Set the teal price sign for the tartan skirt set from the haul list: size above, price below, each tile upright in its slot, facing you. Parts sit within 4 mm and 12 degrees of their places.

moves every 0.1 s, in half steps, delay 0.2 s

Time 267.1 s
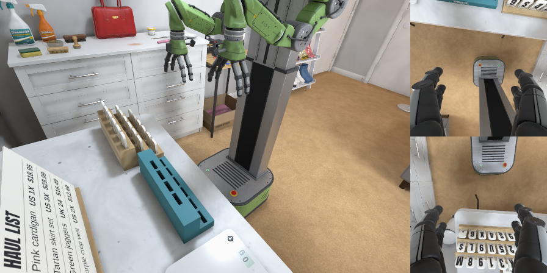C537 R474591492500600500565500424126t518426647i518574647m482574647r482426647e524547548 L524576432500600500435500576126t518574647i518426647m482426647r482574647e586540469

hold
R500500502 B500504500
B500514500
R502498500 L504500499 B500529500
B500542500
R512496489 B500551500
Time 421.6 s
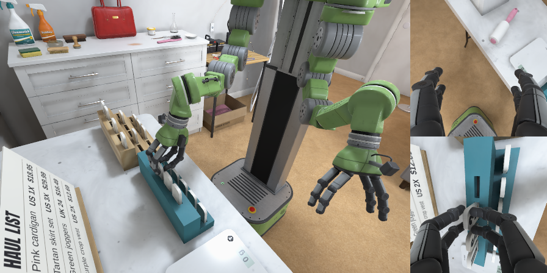C537 R475620373475595484576530558008t519469647i518493635m482493634r482469646e520575454 L590605329492588453400492503126t518574647i518426647m482426647r482574647e605593421

R498456509
R496444516
R487452536
R475472558
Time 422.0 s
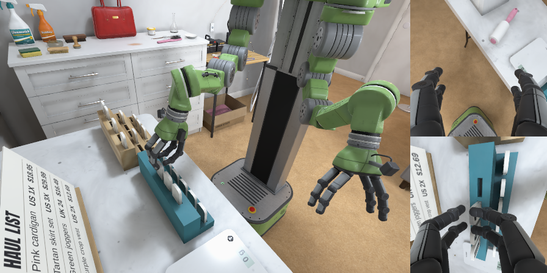C537 R474611375474595484576530558008t519469647i518493634m482493634r482469646e519572454 L590605329492588453400492503126t518574647i518426647m482426647r482574647e605593421

R463490584
R453500601500502500500
R449506610
R449506610498502500500
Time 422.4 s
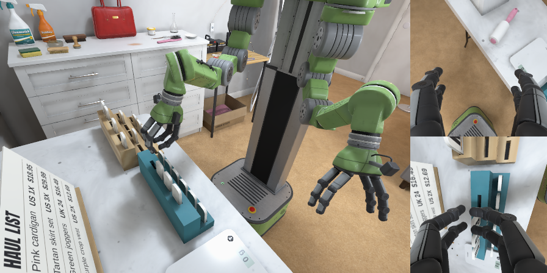C537 R466609392474595483576531557007t519469647i518493634m482493634r482469646e517577464 L590605329492588453400492503126t518574647i518426647m482426647r482574647e605593421

R451504609
R451506609500502500500
R453506607500504500500
R454506603
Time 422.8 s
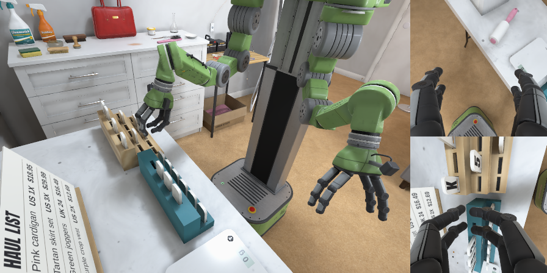C537 R458610412474595482576532556007t519469647i518493634m482493634r482469646e516584478 L590605329492588453400492503126t518574647i518426647m482426647r482574647e605593421

R458504595500502500500
R461504588
R465504581500502500500
R467504574
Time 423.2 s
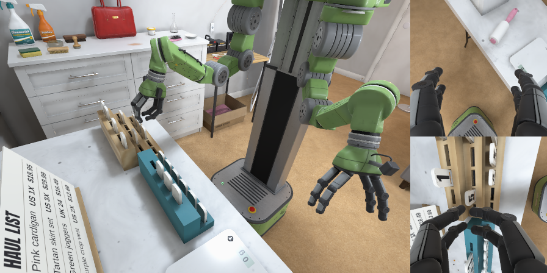C537 R449611431473595482577532555007t519469647i518493634m482493634r482469646e516588489 L590605329492588453400492503126t518574647i518426647m482426647r482574647e605593421

R470502568
R472500561
R476502553500502500500
R481502548
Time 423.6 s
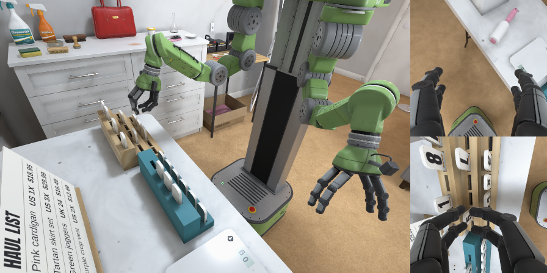C537 R442612447474595482578532554007t519469647i518493634m482493634r482469646e515589495 L590605329492588453400492503126t518574647i518426647m482426647r482574647e605593421

R484506541
R486510534500500500500
R488518528
R491522521
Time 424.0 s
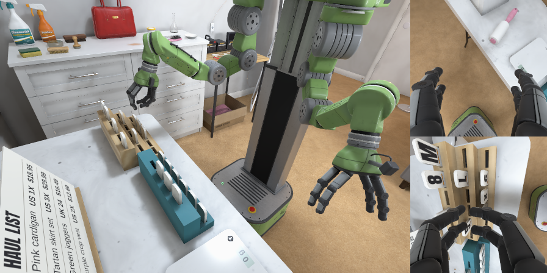C537 R438614454474595481578532554007t519469647i518493634m482493634r482469646e515590499 L590605329492588453400492503126t518574647i518426647m482426647r482574647e605593421

R495524514
R500520506
R501510504
R500502502
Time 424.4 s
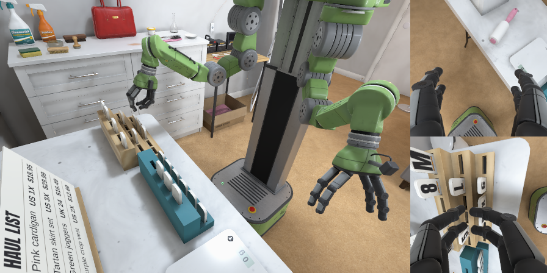C537 R437618457474595482578532554007t519469647i518493634m482493634r482469646e515593500 L590605329492588453400492503126t518574647i518426647m482426647r482574647e605593421

Re498512499
hold
hold
hold
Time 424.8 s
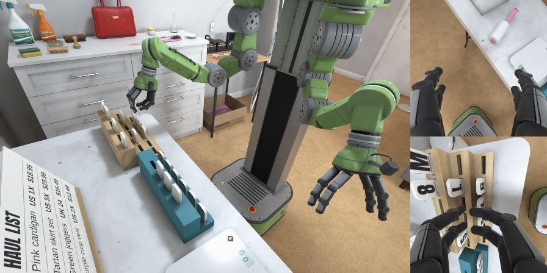C537 R437619457473595482578532554007t519469647i518493634m482493634r482469646e515594500 L590605329492588453400492503126t518574647i518426647m482426647r482574647e605593421

hold
hold
R502500501
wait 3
R502508500
R501522498
R501538498
R500548500
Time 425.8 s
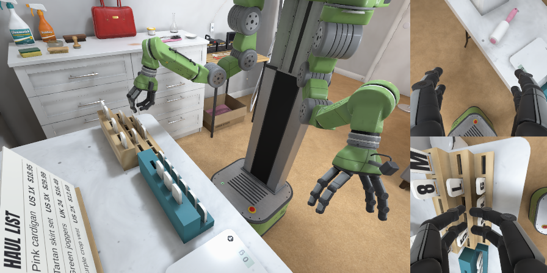C537 R437621456474595482578532554007t519469647i518493634m482493634r482469646e516595500 L590605329492588453400492503126t518574647i518426647m482426647r482574647e605593421

R500556500
R500556502
R502548501
R502536501
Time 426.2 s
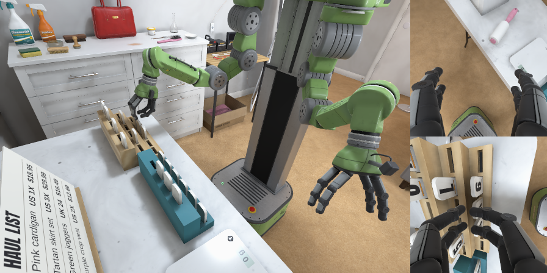C537 R437630456474595482578532554007t519469647i518493634m482493634r482469646e518599501 L590605329492588453400492503126t518574647i518426647m482426647r482574647e605593421

R500524500
R500512500
R500506502
hold
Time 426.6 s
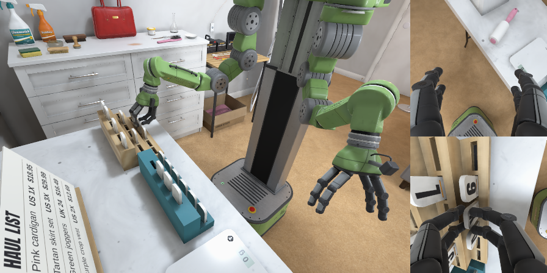C537 R437638456474595482578532554007t519469647i518493634m482493634r482469646e519601502 L590605329492588453400492503126t518574647i518426647m482426647r482574647e605593421

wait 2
Rt500504501i500499499m500499499r500502501
hold
Rt500504501
Rt500506500m500499499r500503500
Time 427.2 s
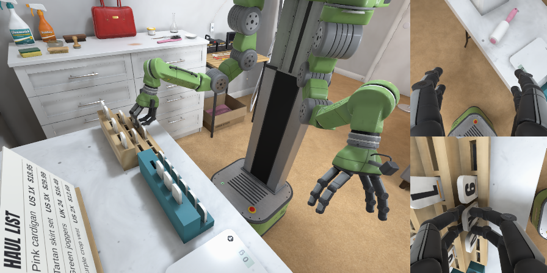C537 R437638456474595482578532554005t519471647i518492634m482492634r482470647e519601502 L590605329492588453400492503126t518574647i518426647m482426647r482574647e605593421

Rt500507499i500500499r500503500
Rr500503500
Rm500499499r500503500
Ri500497498r500503500
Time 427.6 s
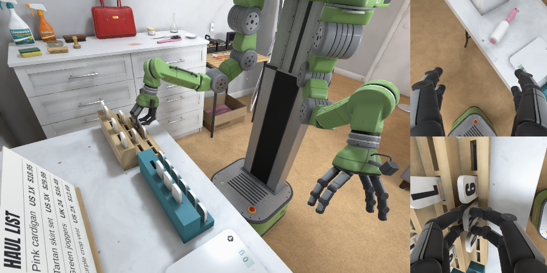C537 R437638456474595482578532554003t519474648i518493634m482492634r482472647e519601502 L590605329492588453400492503126t518574647i518426647m482426647r482574647e605593421

hold
Ri500496497m500498498
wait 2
R500488502
R500474502
R500450500
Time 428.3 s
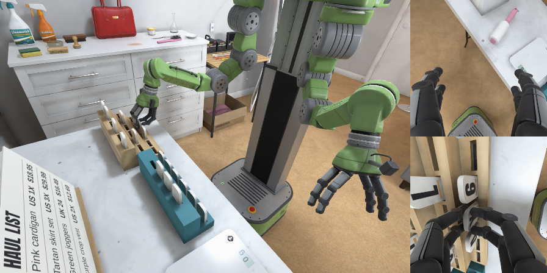C537 R437637456474595482578532554003t519475648i518494634m482492633r482473648e519601502 L590605329492588453400492503126t518574647i518426647m482426647r482574647e605593421

R502428500
R504412493
R510408483
R519422460e483468473 Le500498500
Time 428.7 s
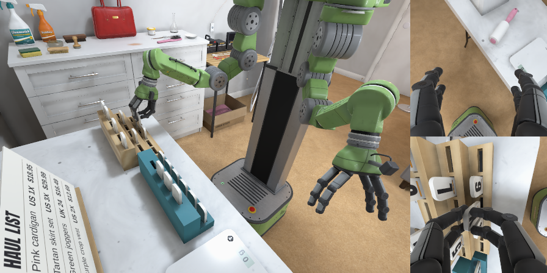C537 R437624455473595482578532554003t519475648i518493634m482492633r482473648e516596500 L590605329492588453400492503126t518574647i518426647m482426647r482574647e605593421

R528440439
R537456416
R544466404
R547474399
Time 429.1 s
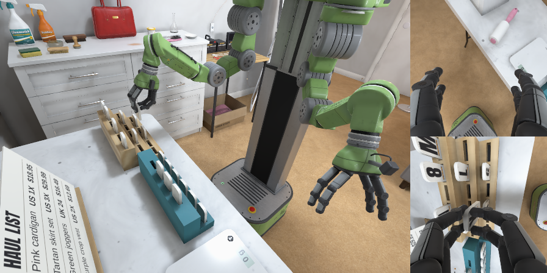C537 R442611444473595482578532554003t519475648i518493634m482492633r482473648e514590494 L590605329492588453400493503126t518574647i518426647m482426647r482574647e605593421

R545474402
R544474404
R543476409
R540478414
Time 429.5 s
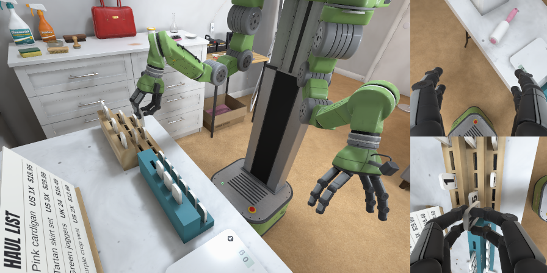C537 R452605420473595482578532554003t519475648i518493634m482492633r482473648e514584483 L590605329492588453400493503126t518574647i518426647m482426647r482574647e605593421

R538478420500500498500
R533480428
R531482434
R528484441
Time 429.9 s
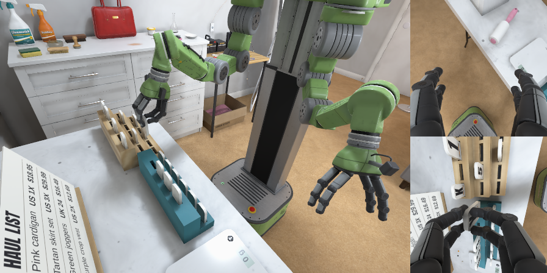C537 R460602404474595483578531554003t519475648i518493634m482492633r482473648e514577473 L590605329492588453400492503126t518574647i518426647m482426647r482574647e605593421

R526484446
R523488453
R520490458
R518494465
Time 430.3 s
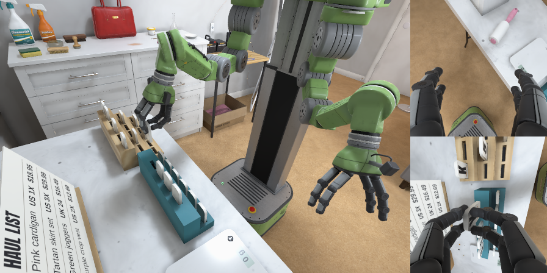C537 R464599393474595483578531554003t519475648i518493634m482492633r482473648e515573465 L590605329492588453400492503126t518574647i518426647m482426647r482574647e605593421

R513500472
R511508479
R510514483
R506516490
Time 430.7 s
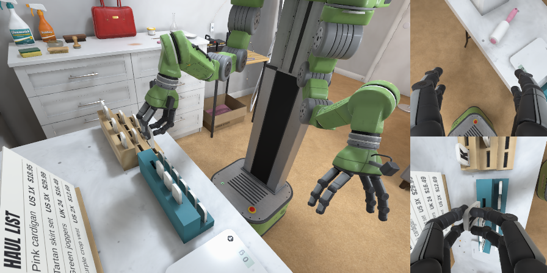C537 R468600386474595483578531554003t519475648i518493634m482492633r482473648e516570461 L590605329492588453400492503126t518574647i518426647m482426647r482574647e605593421

R503516497
hold
R500504502
hold
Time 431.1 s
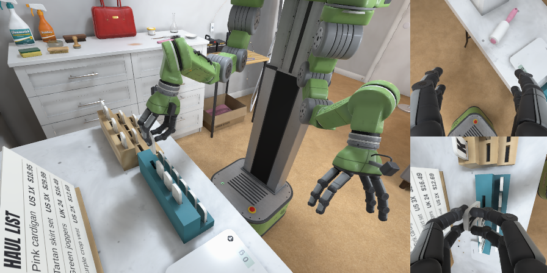C537 R468603385474595482578531554003t519475648i518493634m482492633r482473648e516572460 L590605329492588453400492503126t518574647i518426647m482426647r482574647e605593421

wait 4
R499496504
hold
hold
hold
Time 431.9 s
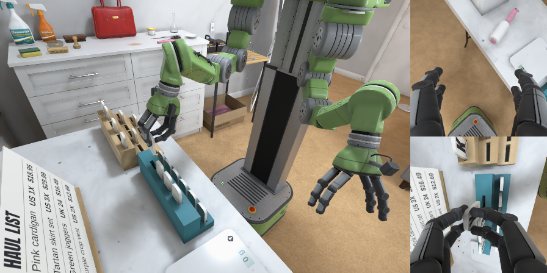C537 R468603385474595482578531554003t519475648i518493634m482492633r482473648e516572460 L590605329492588453400492503126t518574647i518426647m482426647r482574647e605593421

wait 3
R501508504498498500500
R500518502499496502500
R499530502500496502500
R500536500500496502500
R500542502
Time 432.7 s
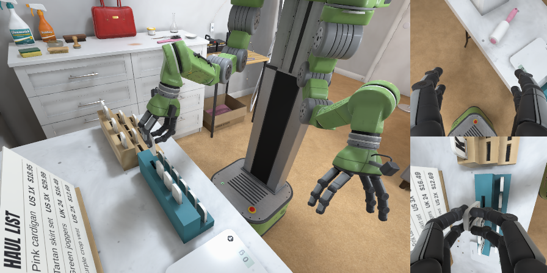C537 R468605385474595481577532555003t519475648i518493634m482492633r482473648e517574461 L590605329492588453400492503126t518574647i518426647m482426647r482574647e605593421

R500538502
R500528502
R501522504
R500518502498500500500
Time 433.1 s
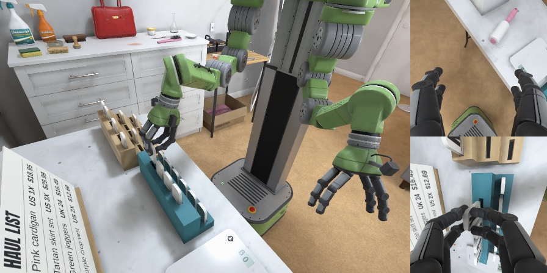C537 R468614384474595482576532556003t519475648i518493634m482492633r482473648e517578462 L590605329492588453400492503126t518574647i518426647m482426647r482574647e605593421

R501516504
R501516504
R501516504
R500514502
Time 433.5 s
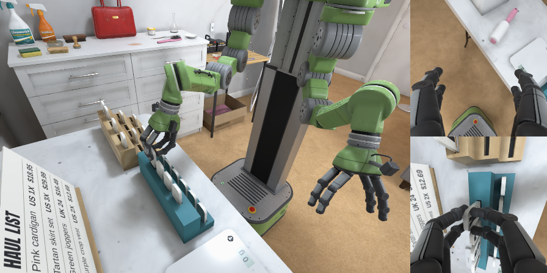C537 R468618384473594481576533556003t519475648i518493634m482492633r482473648e518580463 L590605329492588453400492503126t518574647i518426647m482426647r482574647e605593421

R500512502
hold
hold
hold
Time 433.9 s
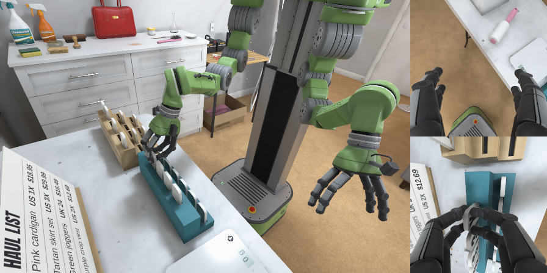C537 R468621384473595481576533556003t519475648i518493634m482492633r482473648e518581463 L590605329492588453400492503126t518574647i518426647m482426647r482574647e605593421

Rt500496500i500498500m500499500r500497500
Rm500499500
Rt500497499m500500499r500497500
Rt500497499i500500501m500501500r500499500
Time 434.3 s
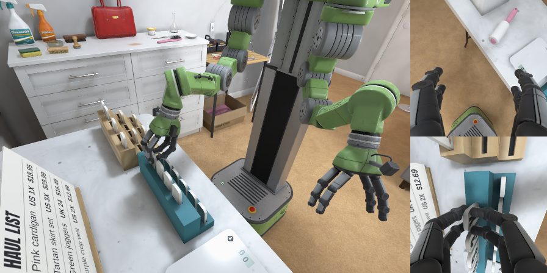C537 R468621384473594481576533556005t519471648i518492634m482492633r482470648e518581463 L590605329492588453400492503126t518574647i518426647m482426647r482574647e605593421

Rt500495500m500501500
Rt500496500r500501500
Rt500499500i500501500m500500501r500500499
Rr500499499
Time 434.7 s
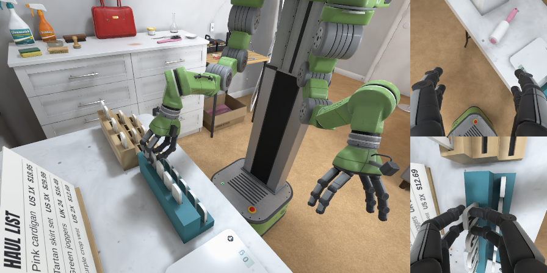C537 R468621384473594481576533556009t519467647i518492635m482492633r482470648e518581463 L590605329492588453400492503126t518574647i518426647m482426647r482574647e605593421

Rt500502499m500500501
hold
hold
R500488502t500501500i500537512m500538513
R500474502t500495500i500543512m500543513r500495500
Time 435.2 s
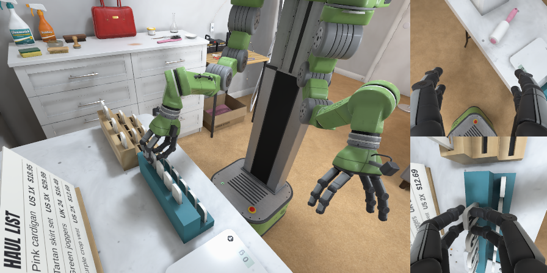C537 R468621384473594481576533556008t519469646i518493634m482493634r482469647e518581463 L590605329492588453400492503126t518574647i518426647m482426647r482574647e605593421

R500450502t500489500i500543509m500544509r500489499
R499428502t500484500i500530502m500530502r500484500
R498412509t500483500i500523500m500523500r500482500
R499410519t500482500i500521500m500521500r500481500e490466492 Le500498498
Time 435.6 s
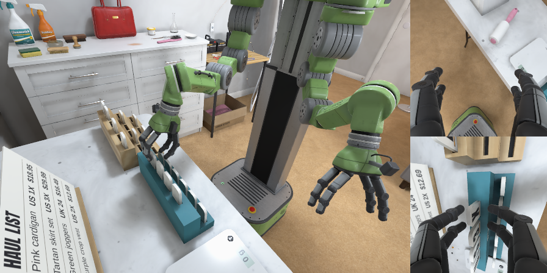C537 R468614384473594481576533556056t519462647i518534646m482534647r482463647e517577462 L590605329492588453400492503126t518574647i518426647m482426647r482574647e605593421

R493424539t500482500i500520500m500520500r500481500
R489444561t500482500i500519500m500519500r500481500
R485468586t500486500i500517499m500517499r500483499
R481484604
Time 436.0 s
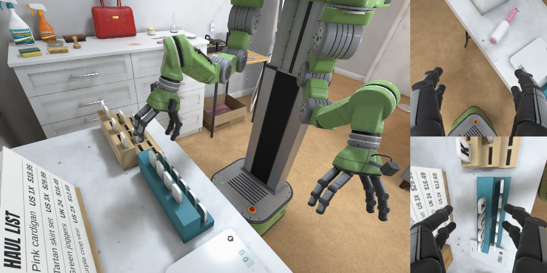C537 R466597391473594481576533556110t519436647i518563647m482563647r482437647e516573464 L590605328492588453400492503126t518574647i518426647m482426647r482574647e605593422

R478492615t500493500i500505500r500495500
R480494615t500497500
R480494608
R481496598
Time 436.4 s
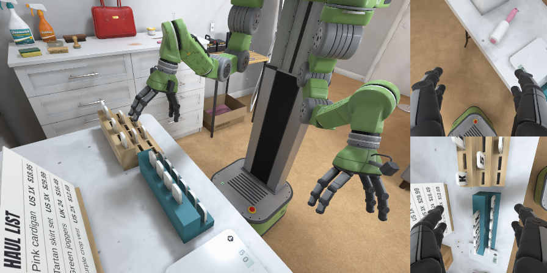C537 R463594413473594480576534556126t519425647i518574646m482574646r482426646e517577478 L590605329492588453400492503126t518574647i518426647m482426647r482574647e605593421

R486496582502500500500
R490498565e510498539
R493498545e505492519 Le499506496
R495500528e504494517
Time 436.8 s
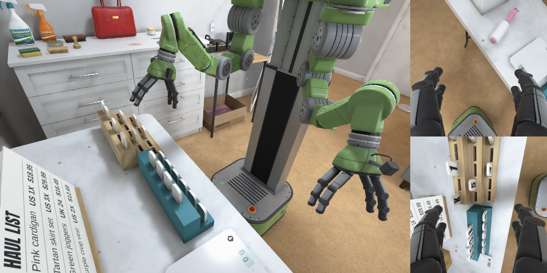C537 R460593428473594480576534556126t519426647i518574647m482574646r482426647e519578488 L590605329492588453400492503126t518574647i518426647m482426647r482574647e605593422

R498502515e502498508
hold
hold
hold
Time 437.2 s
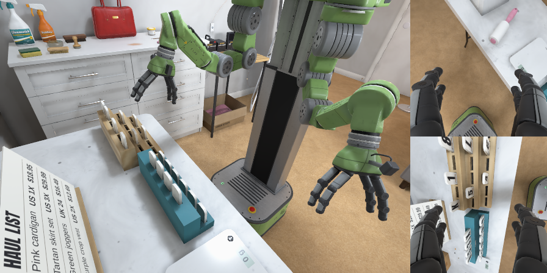C537 R459593433473594481576533556126t519426647i518574647m482574646r482426647e520578490 L590605329492588453400492503126t518574647i518426647m482426647r482574647e605593421

hold
hold
hold
hold
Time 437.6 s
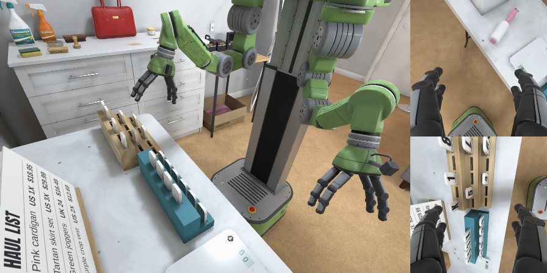C537 R459593433473594481576533556126t519426647i518574647m482574646r482426647e520578490 L590605329492588453400492503126t518574647i518426647m482426647r482574647e605593421

hold
hold
hold
hold
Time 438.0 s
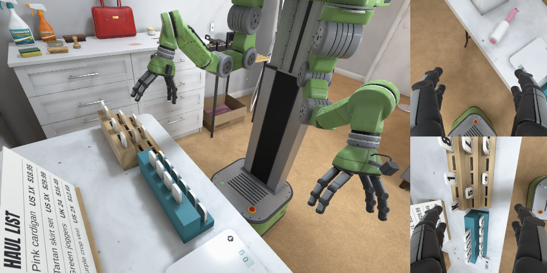C537 R459593433473594481576533556126t519426647i518574647m482574646r482426647e520578490 L590605329492588453400492503126t518574647i518426647m482426647r482574647e605593421

done
